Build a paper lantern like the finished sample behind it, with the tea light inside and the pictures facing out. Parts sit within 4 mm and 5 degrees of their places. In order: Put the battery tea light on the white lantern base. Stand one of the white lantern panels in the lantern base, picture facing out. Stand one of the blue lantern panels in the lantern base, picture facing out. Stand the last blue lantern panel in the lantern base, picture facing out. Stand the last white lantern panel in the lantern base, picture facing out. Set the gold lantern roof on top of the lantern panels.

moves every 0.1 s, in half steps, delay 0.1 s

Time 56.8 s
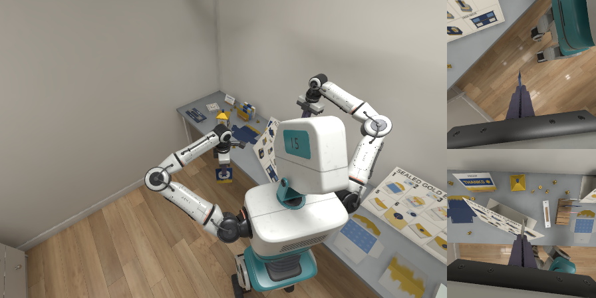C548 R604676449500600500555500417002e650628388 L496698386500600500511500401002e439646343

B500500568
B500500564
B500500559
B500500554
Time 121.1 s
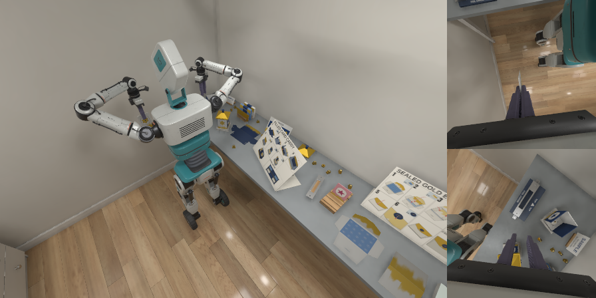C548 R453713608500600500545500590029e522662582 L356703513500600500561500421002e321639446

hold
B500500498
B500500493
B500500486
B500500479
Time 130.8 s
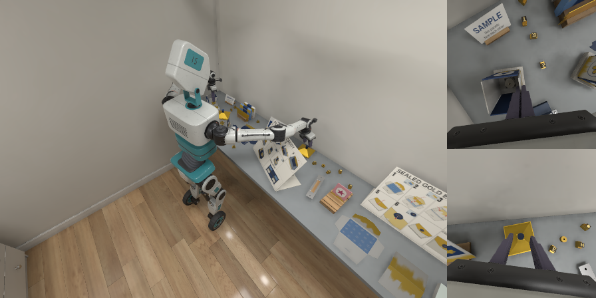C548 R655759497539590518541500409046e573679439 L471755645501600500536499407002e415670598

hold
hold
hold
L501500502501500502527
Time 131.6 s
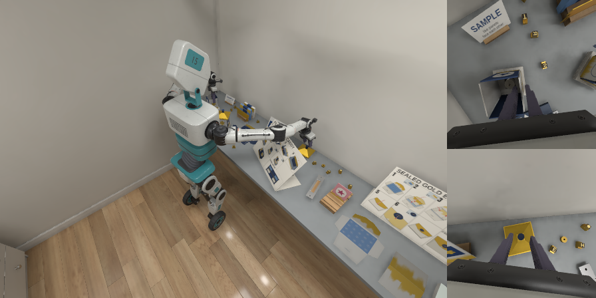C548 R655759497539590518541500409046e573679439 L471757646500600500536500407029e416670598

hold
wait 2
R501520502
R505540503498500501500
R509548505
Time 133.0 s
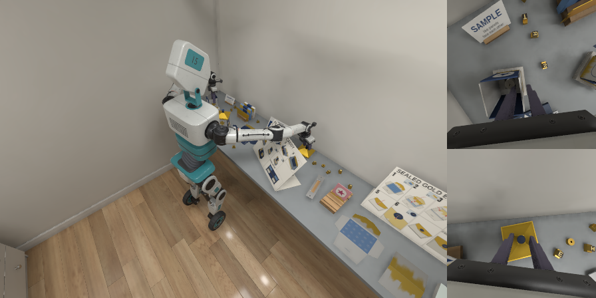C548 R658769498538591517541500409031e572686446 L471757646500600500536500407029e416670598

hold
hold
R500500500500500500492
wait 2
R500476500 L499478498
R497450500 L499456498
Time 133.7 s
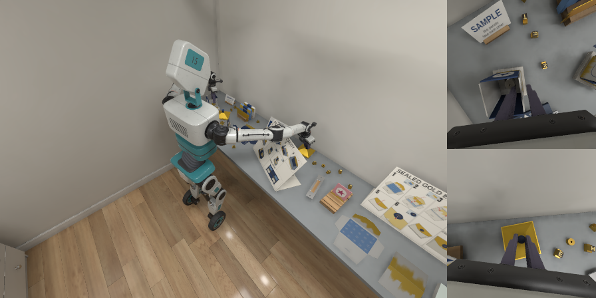C548 R658768498538591517541500409020e572686446 L471756645500600500536500407029e416670598

R493432495500502500500 L497442500
R487426493500504500500 L495444497499502498500
R477414487501506502500 L481454472499512498500
R466406483501506502500 L460466445500520500500
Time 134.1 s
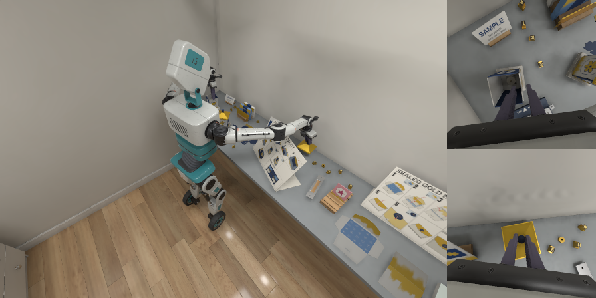C548 R656753497539591516540500408020e573678440 L470745645501600500534500406029e414666597

R461400480500508500500 L446474431500524500500
R461402480500508500500e489450453 L442478423498526501500
R462404481500508500500 L441484422498526501500
R460404481500508500500 L440486420498526501500
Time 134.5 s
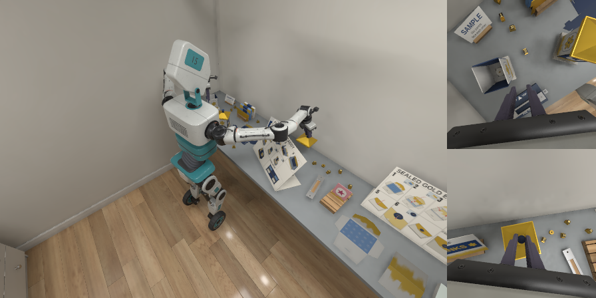C548 R648732493540590515534500406020e571668428 L459739629500600501516500401029e394661596

R458404485498506501500 L441486422498526501500
R454406490500506503500 L445488426498524501500
R449410499500508500500 L456492440497518500500
R442414510500510500500 L468494456497514500500
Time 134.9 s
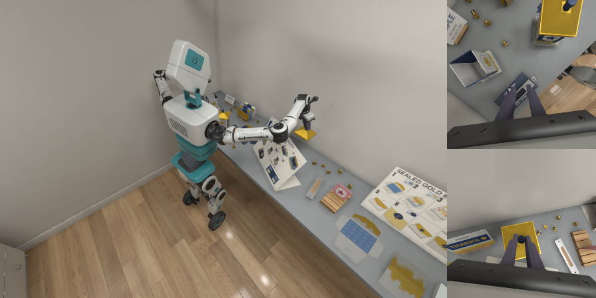C548 R638711490541590513529501404020e568661421 L447736613501600501498501400029e376664591

R434424523498510501500 L483496478
R428434538498510501500
R427452552500508500500e493460531
R430468560501508502500
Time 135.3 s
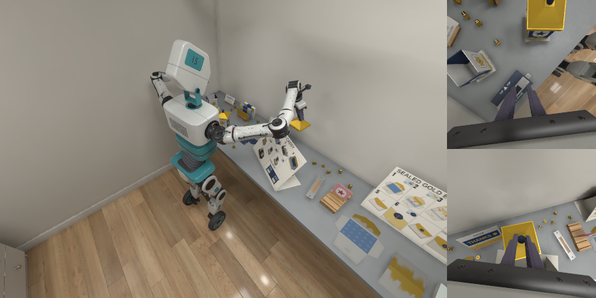C548 R623695496542590510522500402020e566654422 L444735609501600500493500400029e370666589

R444484552501506502500
R461496541500504500500
R480500523
R493500508
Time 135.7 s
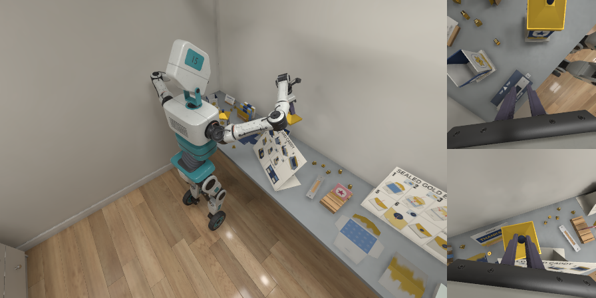C548 R612692506542590508518500402020e565648429 L444735609501600500494500400029e371666589

R500500500501500502500
hold
hold
B500500505
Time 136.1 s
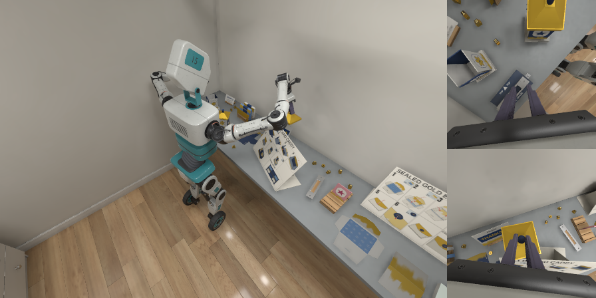C548 R612692506542590508518501402020e565648430 L444735609501600500494500400029e371666589

B500500514
B500500524
R497500502 L497500500 B500500533
B500500541
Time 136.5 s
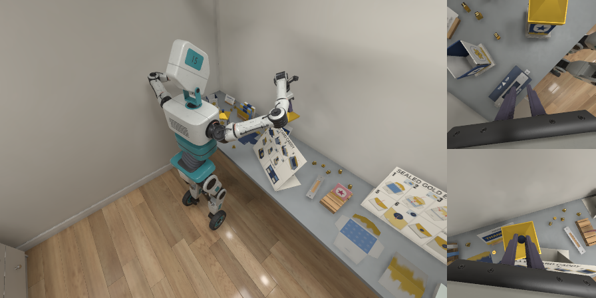C548 R610692515541590510523501403020e567648435 L437735609501600500499500400029e366666586

R499500503 B500500549
B500500557
B500500564
R498498501 L497502499 B500500570
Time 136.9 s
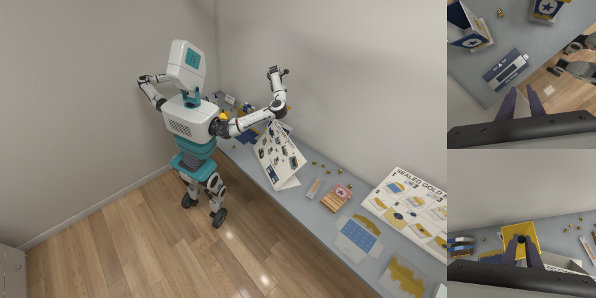C548 R601692541539591517538501407020e571648454 L415735606501600500514500401029e350666573

B500500574
B500500577
B500500579
R500500500 B500500580
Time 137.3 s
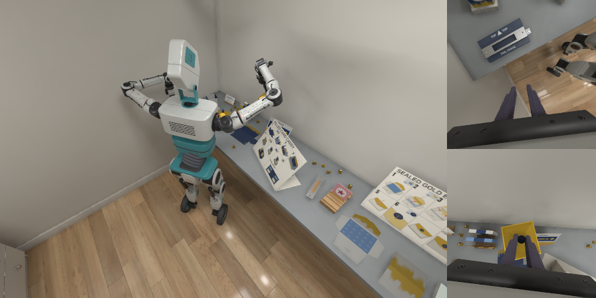C548 R581692575534591525558501418020e571648483 L385735596501600500537500407029e329666550

B500500580
B500500579
B500500577
B500500573
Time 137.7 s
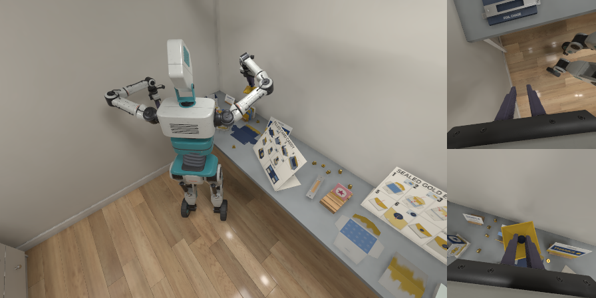C548 R551692606527591532576501435020e565648514 L356735579501600500558500418029e313667521

B500500568
B500500562
B500500555
B500500548
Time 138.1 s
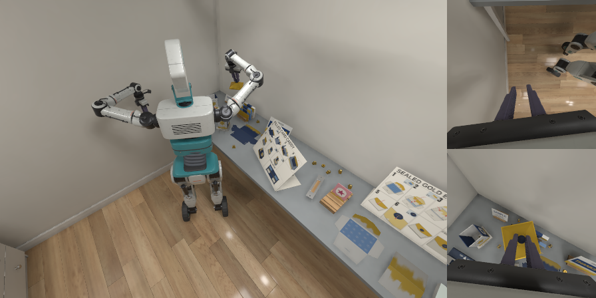C548 R522692625520590537587500451020e553648538 L336735559501600501573500432029e306667492

R502500499 B500500540
L501500502 B500500531
B500500521
B500500511
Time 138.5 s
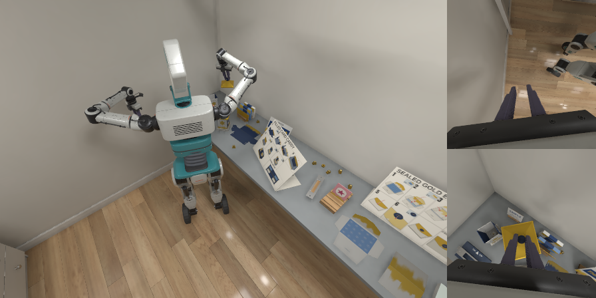C548 R504692633516590540592501461020e544648552 L327735547501600501580500440029e304666475

R503500499 L502498501
hold
hold
hold
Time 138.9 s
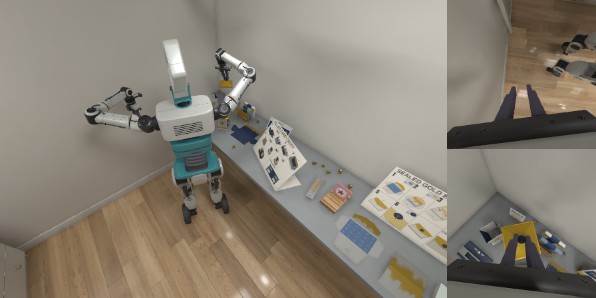C548 R503692633515590540593501463020e543648553 L327735546501600501581500441029e304666473

hold
B500500504
B500500515
B500500532
R496500500 B500500548
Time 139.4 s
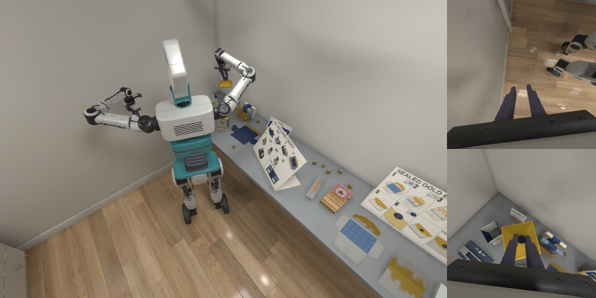C548 R500692635514590540593501464020e541648555 L325735544500600500582500443029e304666471

L497502497 B500500559
B500500564
R500498500 B500500563
B500500555
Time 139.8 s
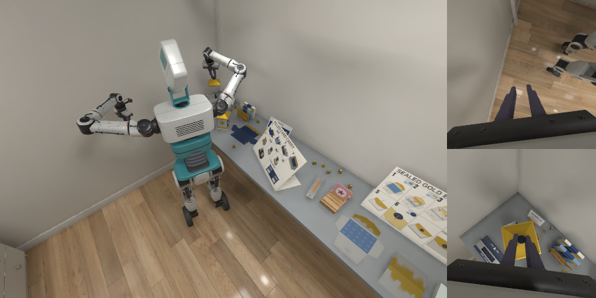C548 R472692642508591542598501480020e525648571 L315735523501600501590500457029e306666447

B500500543
L502498501 B500500527
R503500500
R506500499 L502498504
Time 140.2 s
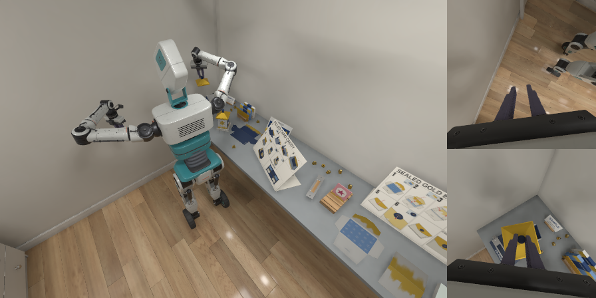C548 R448692644502590543600500494020e511648581 L309735505501600501595500470029e311666429

L500500503
hold
hold
hold
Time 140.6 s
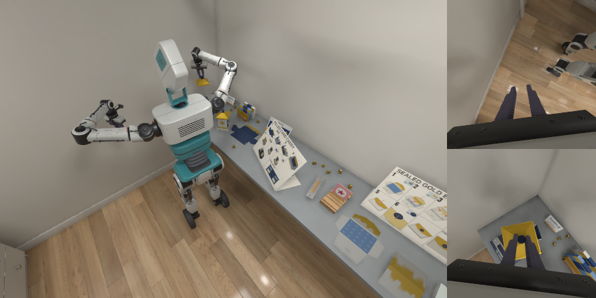C548 R449692644502590543600501494020e512648581 L309735506500600501595500470029e311666430

hold
R511522496500498500500
R521544489
R532564485500496500500
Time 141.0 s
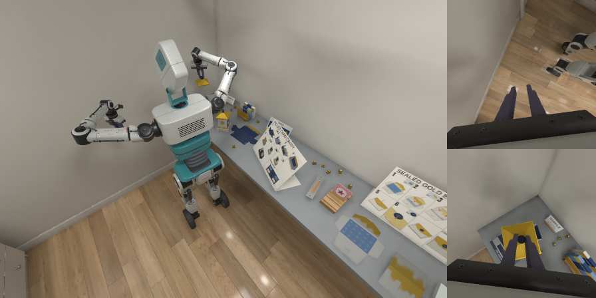C548 R450694644502590543600501494020e513649581 L309735505501600501595500470029e311666430

R539576482500494500500
R542584482498494499500
R540584481498496499500
R540582481498496499500
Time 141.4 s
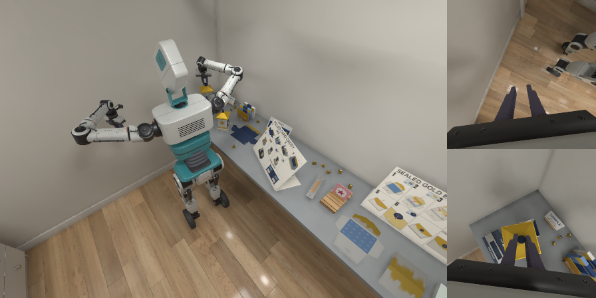C548 R458710640501590543600500498020e524658579 L309735505501600501595500470029e311666430

R539576482500494500500
R531562486
R521544489500498500500e521516486
R509522495
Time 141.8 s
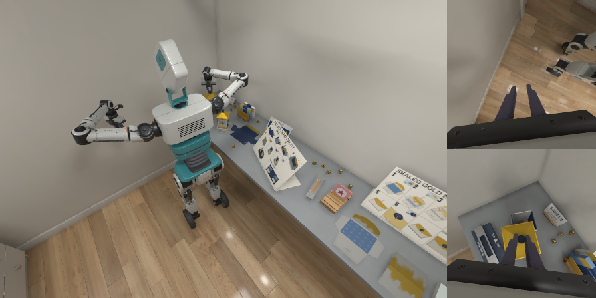C548 R466726637499590543600500501020e534667575 L309735505500600501595500470029e311666430

hold
R500500500
hold
hold
hold
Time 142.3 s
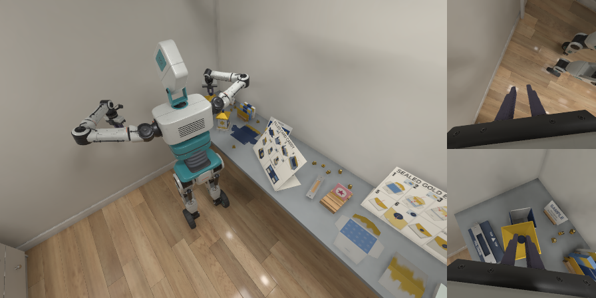C548 R467729636499590543600500501020e535668574 L309735505500600501595500470029e311666430

hold
R501500498
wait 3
R499500524
R497502549
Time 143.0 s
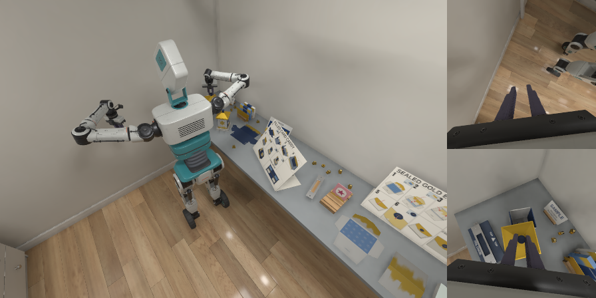C548 R467729636499590543600500501020e535668574 L309735505500600501595500470029e311666430

R497504562
R498504567
R498506564
R500512556
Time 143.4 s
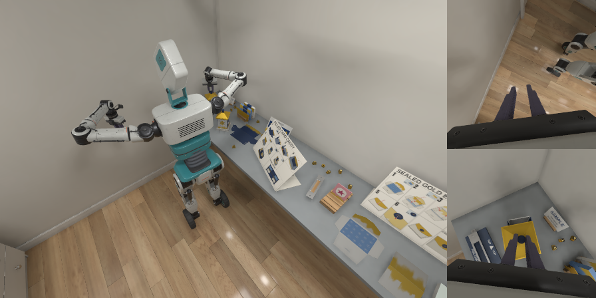C548 R467730648499591542600500501020e529666578 L309735505500600501595500470029e311666430

R500518536
R500522516
R500522503
R500518500
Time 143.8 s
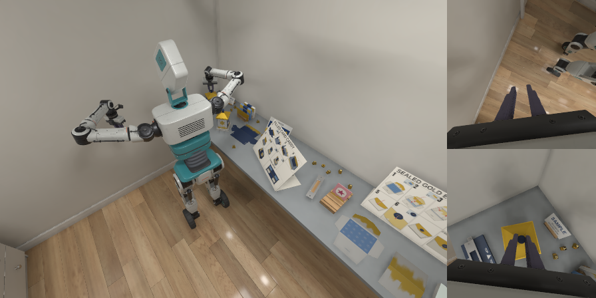C548 R466733656499591542600500501020e525667580 L309735505500600501595500470029e311666430

R500516500
R503514500
R502508501
hold
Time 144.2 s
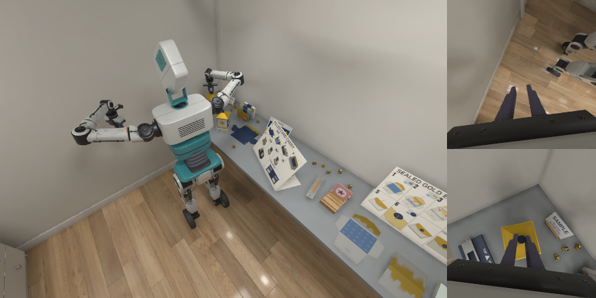C548 R467737657499590543600500501020e525668581 L309735505500600501595500470029e311666430

R500500500
hold
hold
R500500500500500500518
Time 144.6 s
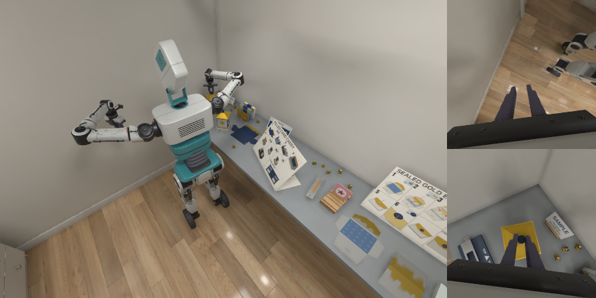C548 R467737657499590543600500501020e525668581 L309735505500600501595500470029e311666430

hold
hold
hold
hold
hold
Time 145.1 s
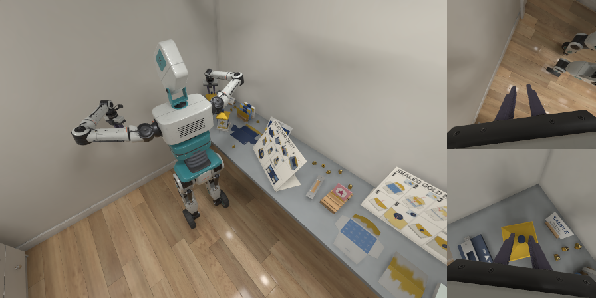C548 R467737657499590543600500501038e525668581 L309735505500600501595500470029e311666430

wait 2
R500480490e502488497
R500460480
R501446470
R504444460
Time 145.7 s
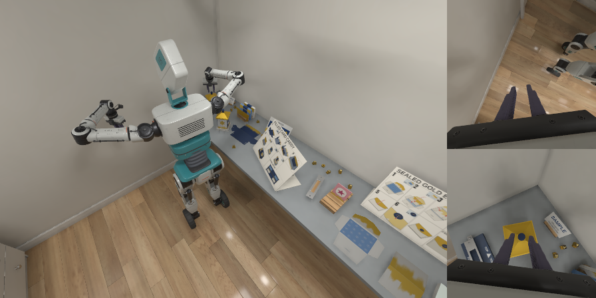C548 R467732654499590543600500501038e526666580 L309735505500600501595500470029e311666430

R508442445
R510442429
R509442423
R510448426
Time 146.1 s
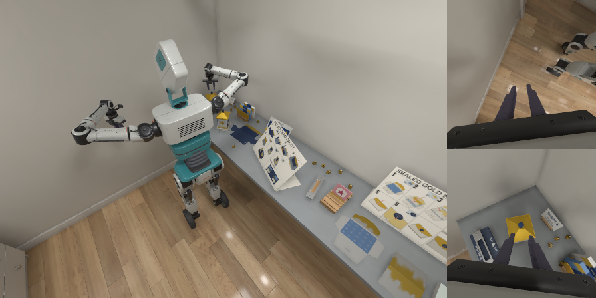C548 R468719641499590543600500502038e533666575 L309735505501600501595500470029e311666430

R508460438498500499500
R507472455
R503486477
hold
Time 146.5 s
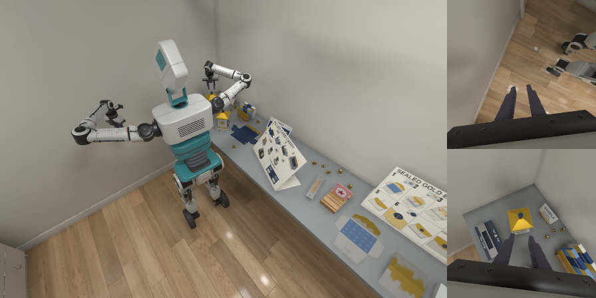C548 R470711629499590543600500502038e538667571 L309735505500600501595500470029e311666430

hold
hold
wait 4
R501500498
hold
